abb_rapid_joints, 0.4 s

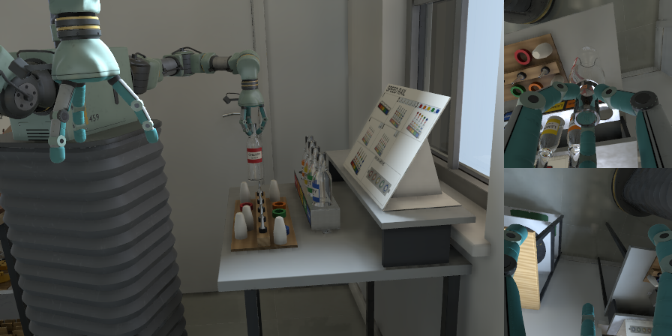R joints -14 134 15 116 -76 83 97, 377 -357 400, 0 0 -100, 0 100 0, 142, tips 0 -82 147, 71 41 147, -71 41 147. L joints 71 99 -73 113 -121 105 108, 293 545 238, 0 0 -100, -60 80 0, 21, tips 0 17 146, 16 -10 146, -17 -10 146. Torso joints 447. Base. Camera 828 -875 516, -35 90 -27, 94 34 -7
T_ROB_R: MoveAbsJ [-14.4,133.8,15.4,115.8,-75.7,82.9,96.8], vmax, fine, tool0;
T_ROB_R: g_MoveTo 142.1;
T_ROB_R: Set_thumb [0.0,-81.8,146.7];
T_ROB_R: Set_index [70.7,40.8,146.7];
T_ROB_R: Set_middle [-70.7,40.8,146.7];
T_ROB_L: MoveAbsJ [70.6,99.2,-73.1,112.6,-121.0,104.9,107.7], vmax, fine, tool0;
T_ROB_L: g_MoveTo 20.6;
T_ROB_L: Set_thumb [0.0,16.6,146.2];
T_ROB_L: Set_index [16.0,-10.0,146.3];
T_ROB_L: Set_middle [-16.7,-10.0,146.0];
Set_torso [446.6];
Set_base [0.0,0.0,0.0];

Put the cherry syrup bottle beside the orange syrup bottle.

T_ROB_R: MoveAbsJ [-14.2,133.7,15.2,115.9,-75.7,82.9,96.8], vmax, fine, tool0;
T_ROB_L: MoveAbsJ [72.1,84.0,-63.0,89.5,-134.5,122.7,40.2], vmax, fine, tool0;
T_ROB_L: g_MoveTo 5.6;
T_ROB_L: Set_thumb [0.0,3.8,140.5];
T_ROB_L: Set_index [0.9,-0.7,138.1];
T_ROB_L: Set_middle [-1.6,-0.9,137.6];
Set_base [0.1,-0.1,0.0];
